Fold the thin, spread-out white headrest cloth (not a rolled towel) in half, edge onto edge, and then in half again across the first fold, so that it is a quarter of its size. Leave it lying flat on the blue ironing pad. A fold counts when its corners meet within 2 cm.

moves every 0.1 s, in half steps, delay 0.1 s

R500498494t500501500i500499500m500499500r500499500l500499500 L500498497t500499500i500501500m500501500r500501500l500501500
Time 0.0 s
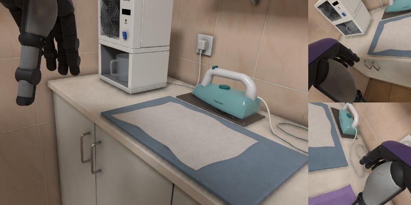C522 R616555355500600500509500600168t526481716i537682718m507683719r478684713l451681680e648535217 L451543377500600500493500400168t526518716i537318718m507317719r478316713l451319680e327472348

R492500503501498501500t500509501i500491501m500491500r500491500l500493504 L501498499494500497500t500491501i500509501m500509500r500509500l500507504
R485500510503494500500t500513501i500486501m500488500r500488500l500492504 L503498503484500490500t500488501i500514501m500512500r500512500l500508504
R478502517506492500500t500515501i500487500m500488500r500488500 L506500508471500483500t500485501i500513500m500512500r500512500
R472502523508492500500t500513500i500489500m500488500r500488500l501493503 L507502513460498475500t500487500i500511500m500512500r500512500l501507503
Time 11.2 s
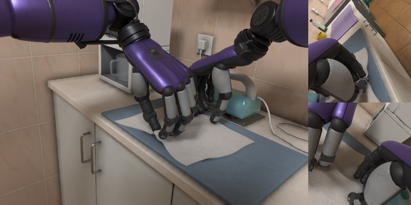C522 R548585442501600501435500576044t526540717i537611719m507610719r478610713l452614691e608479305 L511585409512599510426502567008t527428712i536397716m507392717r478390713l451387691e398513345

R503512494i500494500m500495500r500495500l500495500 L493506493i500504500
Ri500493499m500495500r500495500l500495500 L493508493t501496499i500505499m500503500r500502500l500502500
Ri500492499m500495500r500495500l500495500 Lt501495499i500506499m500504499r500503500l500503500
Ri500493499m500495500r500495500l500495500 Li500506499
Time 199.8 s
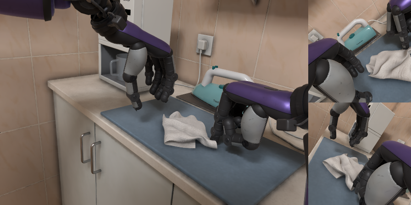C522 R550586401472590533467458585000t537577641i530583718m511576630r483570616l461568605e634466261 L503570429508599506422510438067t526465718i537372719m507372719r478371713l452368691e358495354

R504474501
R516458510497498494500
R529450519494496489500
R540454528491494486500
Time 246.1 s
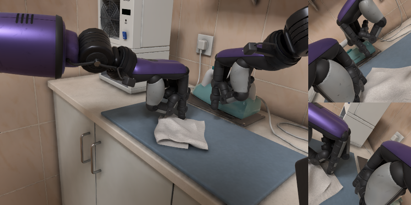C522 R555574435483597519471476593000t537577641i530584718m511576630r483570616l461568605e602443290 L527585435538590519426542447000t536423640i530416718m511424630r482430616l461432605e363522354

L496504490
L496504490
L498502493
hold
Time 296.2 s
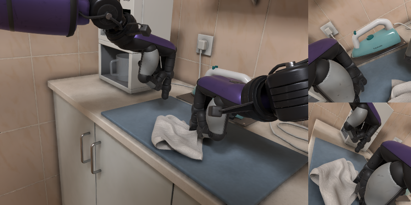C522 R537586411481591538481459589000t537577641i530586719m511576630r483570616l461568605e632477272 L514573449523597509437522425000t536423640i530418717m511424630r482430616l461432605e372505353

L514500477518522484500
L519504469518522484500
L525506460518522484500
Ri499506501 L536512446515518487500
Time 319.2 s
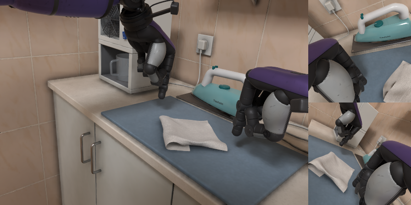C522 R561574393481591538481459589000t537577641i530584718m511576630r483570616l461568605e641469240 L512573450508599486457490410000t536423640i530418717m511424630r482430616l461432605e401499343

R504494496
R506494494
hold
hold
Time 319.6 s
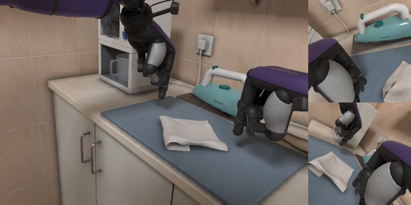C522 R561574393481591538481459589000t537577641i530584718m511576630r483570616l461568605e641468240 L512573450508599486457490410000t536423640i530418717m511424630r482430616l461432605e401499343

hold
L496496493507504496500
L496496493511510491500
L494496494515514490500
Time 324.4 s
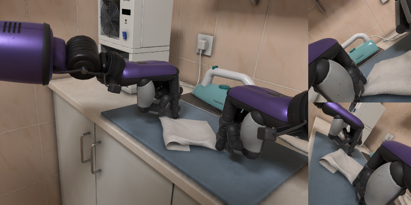C522 R552586393481591538481459589000t537577641i530584718m511576630r483570616l461568605e642479249 L522586438543588522428548450000t536423640i530415718m511424630r482430616l461432605e355525354

R480500495500498500500 L487504490i500501500
R482500493i500499500 L486504492i500502499
R483500495 L483504492
R483500495 L483506492i500502499
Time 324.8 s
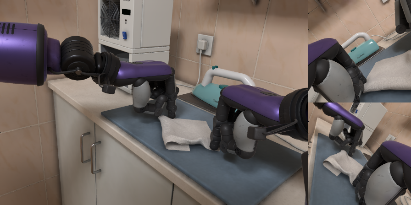C522 R548586393481591538481459589000t537577641i530584718m511576630r483570616l461568605e641478251 L519586438543587522428548450000t536423640i530414718m511424630r482430616l461432605e352526354

R482500496 L486506492i500503499
R482500496 L486506492i501504499
R483500495 L486506492i501505499
R483500495 L487506493
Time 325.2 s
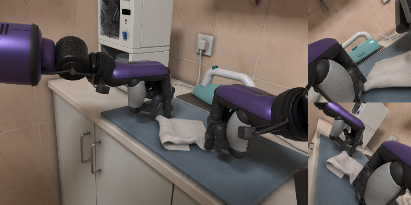C522 R544586393482591538481459589000t537577641i530584718m511576630r483570616l461568605e640478254 L516586438544587522428549450000t536423640i530414719m511424630r482430616l461432605e348526354

L493506493
hold
hold
L506486494499500504500
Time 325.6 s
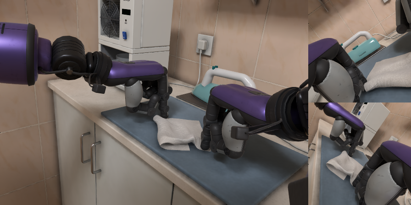C522 R542586392482591538481459589000t537577641i530584718m511576630r483570616l461568605e640478255 L514586438544587522428548450000t536423640i531418718m511424630r482430616l461432605e347526354

L515478493i500501500
L539482485499502504500i499499500
R499502496 L558500478i499497501
R500502497 L544510484
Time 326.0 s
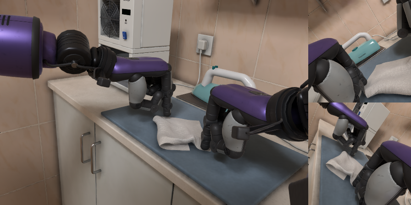C522 R542586392481591538481459589000t537577641i530584718m511576630r483570616l461568605e640478255 L518583437542588520427546450000t536423640i531419717m511424630r482430616l461432605e351521355

L517518488
R500502497 L500510494
hold
hold
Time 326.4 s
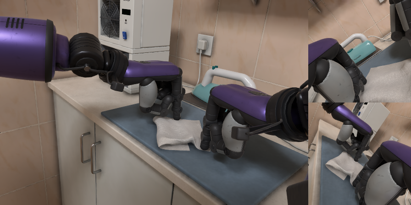C522 R542586392481591538481459589000t537577641i530584718m511576630r483570616l461568605e640478255 L524585435541589520427546450000t536423640i530416718m511424630r482430616l461432605e357523354

hold
R501504496i500500499
Ri500499499
Ri500498499
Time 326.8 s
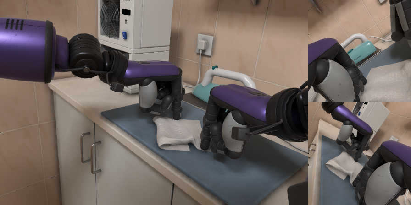C522 R542586392481591538481459589000t537577641i530585718m511576630r483570616l461568605e640478255 L524585435542589521427546450000t536423640i530416718m511424630r482430616l461432605e357523354

Ri501493498
Ri502489496 Li500499500
hold
hold
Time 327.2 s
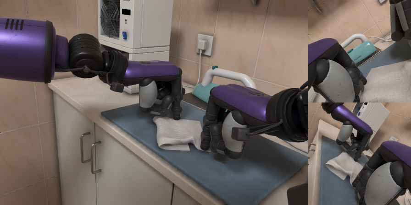C522 R542586393481590538481458589000t537577641i531581717m511576630r483570616l461568605e640479255 L524585435542588521427546450000t536423640i530417718m511424630r482430616l461432605e357523354

hold
Ri501492497 Li499497501
Li499496501
Ri502491496
Ri502491496
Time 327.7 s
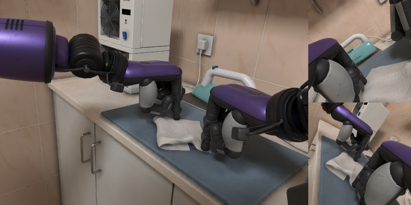C522 R542586393481590538481458589000t537577641i531578716m511576630r483570616l461568605e640479255 L524585435542588521427546450000t536423640i530417717m511424630r482430616l461432605e357523354

R501504496i502491496 Li499496501
Ri501490496 Li499495502
R500504494i501490496
Ri501493497
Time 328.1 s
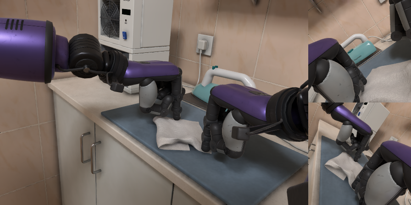C522 R542586393481590538481458589000t537577641i532574714m511576630r483570616l461568605e640479255 L524585435542588521427546450000t536423640i530416718m511424630r482430616l461432605e357523354

hold
Ri501494497 Li500499500
Ri500498499
Ri500499499
R500504494i500499499 L497502494i500502500
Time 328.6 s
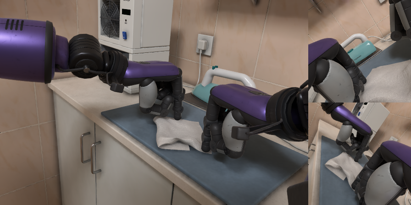C522 R542586393481591538481459589000t537577641i532574714m511576630r483570616l461568605e640478255 L524586435542588521427546450000t536423640i530414719m511424630r482430616l461432605e357523354

R497504494i500499499 L491502494
R493504496i501494498 L486504495i500503499
R490504496 L483504495
R489502495 L484504493i500503499
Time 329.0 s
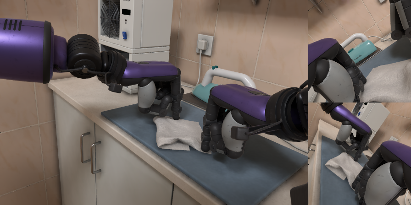C522 R541586393481591538481459589000t537577641i532575714m511576630r483570616l461568605e640478255 L522586436542588521427546450000t536423640i530414719m511424630r482430616l461432605e355523355

R489502495i500497498 L486504492
R490502496i500498498 L484504493
R490502496i500498499 L483506495i501504499
R491502494i500497499 L482506493
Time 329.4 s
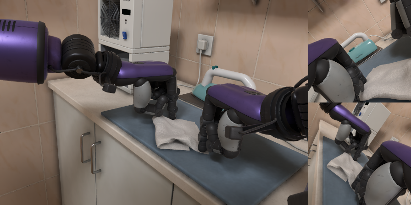C522 R539586392481591538481459589000t537577641i532574714m511576630r483570616l461568605e639478257 L519586436542588521427547450000t536423640i530415718m511424630r482430616l461432605e352524355

R491500494 L482506493i501504498
R490500496 L483506495499500501500i500504498
R490502496 L483506495
R491502497i500498499 L482506493
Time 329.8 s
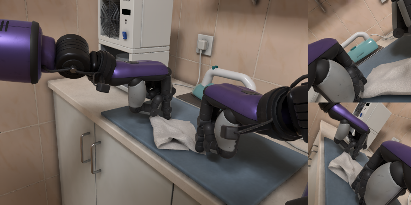C522 R537586392481591538481459589000t537577641i532574714m511576630r483570616l461568605e639477258 L516586436542588521427547450000t536423640i531419717m511424630r482430616l461432605e349524355

R490500496i500499500 L480508495i500499500
R490502496 L484508493499500501500
Ri499500500
Ri499502500 L496506493i499497501
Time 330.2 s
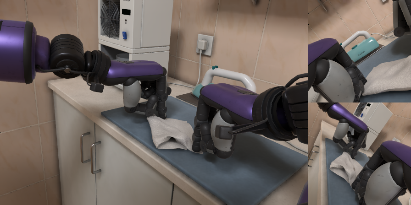C522 R536586392481591538481459589000t537576641i532575715m511576630r483570616l461568605e638477260 L512586436542588521427547450000t536424641i531420717m511424630r482430616l461432605e345525355

Ri499503501
Ri499501500 Li499496501
Ri499504501 L500494497500500500500
Ri499503501 L500478500i499496501
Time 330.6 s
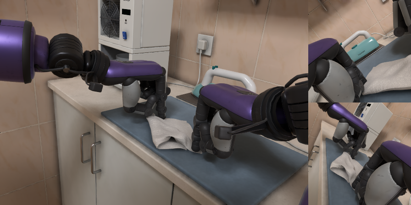C522 R535586392481591538481459589000t537577641i531577715m511576630r483570616l461568605e638477260 L512586436542588521427547450000t536423641i530418717m511424630r482430616l461432605e345524355

Ri500499500 L499460510
Ri500498500 L498448531499500501500i499497501
R500500497i500499500 L498448548496498504500
L499462544489490509500
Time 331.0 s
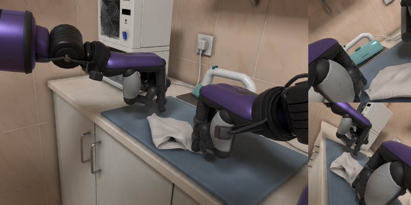C522 R535586392481591538481459589000t537577641i531577715m511576630r483570616l461568605e638477260 L512579440542588521427547450000t536423641i530419717m511424630r482430616l461432605e346517355

R499502499i499502500 L502478527483482512500
Ri499503500 L504488515482476513500i500498501
Ri499501500 L504492510483476514500
L504494504485478516500
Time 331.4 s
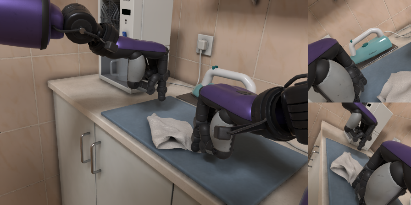C522 R535586392481591538481459589000t536575641i531578716m511576630r483570616l461568605e638477260 L511574448534593513430534437000t536423640i530418718m511424630r482430616l461432605e357507355

Ri499502500 L504494504485478516500
L504494501483478514500
Ri499503501 L504496501483478514500
Ri498508502 L504496501485478516500
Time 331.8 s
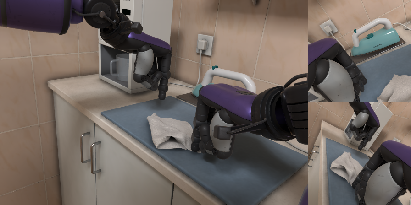C522 R535586392481591538481459589000t536575641i531578716m511576630r483570616l461568605e638477260 L511574449523597502439516422000t536423640i530416718m511424630r482430616l461432605e371501353

Ri499504501 L504496499485480516500
Ri499504501 L504496496486482514500
Ri499505501 L501496496487484513500
L499498496492486511500
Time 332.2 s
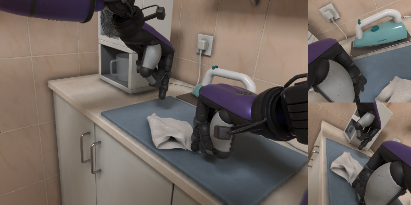C522 R535586392481591538481459589000t536575641i531578716m511576630r483570616l461568605e638477260 L511573449513599490450498413000t536423640i530416718m511424630r482430616l461432605e388498348

Ri498506502 L498500490494490509500
Ri498507502 L497500489499494507500
Ri498507502
Ri498508502
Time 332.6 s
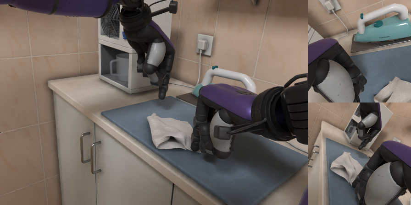C522 R535586392481591538481459589000t537576641i531580717m511576630r483570616l461568605e638477260 L511573449509598484457489410000t536423640i530416718m511424630r482430616l461432605e403499342

hold
R501492496i498509503 L494498489
R505474489i498509503
R517456486i499506502
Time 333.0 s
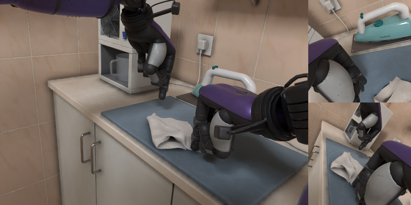C522 R535585391481591538481459589000t537576641i530582717m511576630r483570616l461568605e638477259 L512573450508599485458490410000t536423640i530416718m511424630r482430616l461432605e403499342

R547446489i500498499e511494463
R569448498i501496499e518510450
R568468502i501497499e508502469
R550486506e499490496
